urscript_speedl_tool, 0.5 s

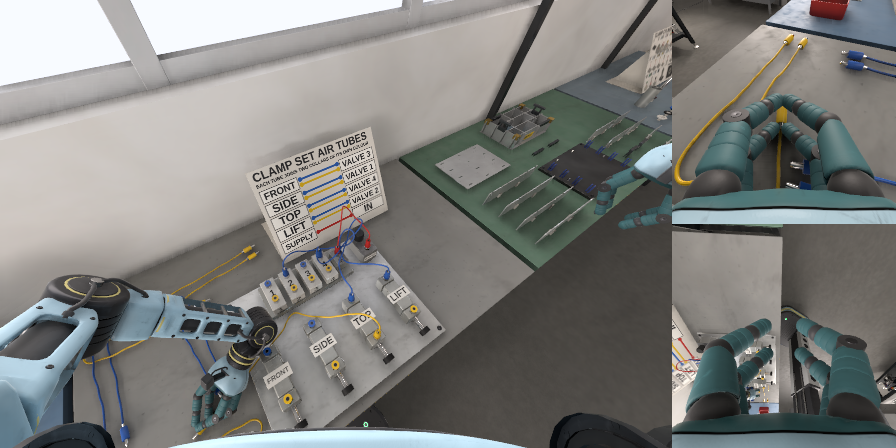R 537 379 324, -12 99 -8, 58 0 -82, 25, tips 19 -20 131, 19 21 131, -19 20 131, -19 -21 131. L -286 704 19, -50 47 -73, -82 0 57, 0, tips 19 5 133, 19 -8 134, -19 -13 134, -19 5 132. Base. Head -1 52. Camera 732, 0 79 62, 100 0 0

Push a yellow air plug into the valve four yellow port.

speedl(in_tool([0.000, 0.000, 0.000, 0.00, 0.00, 0.00]), a=5) # right
rq_move(199) # right
set_thumb([0.000, 0.000, 0.000]) # right
set_index([0.000, 0.000, 0.000]) # right
set_middle([0.000, 0.000, 0.000]) # right
set_ring([0.000, 0.000, 0.000]) # right
speedl(in_tool([0.047, 0.000, -0.026, 0.00, 0.00, 0.00]), a=5) # left
rq_move(255) # left
set_thumb([0.000, -0.021, -0.012]) # left
set_index([0.000, 0.031, -0.018]) # left
set_middle([0.000, 0.029, -0.017]) # left
set_ring([0.000, -0.031, -0.018]) # left
set_base([0.000, 0.000, 0.000])
set_head([0.00, 0.00])
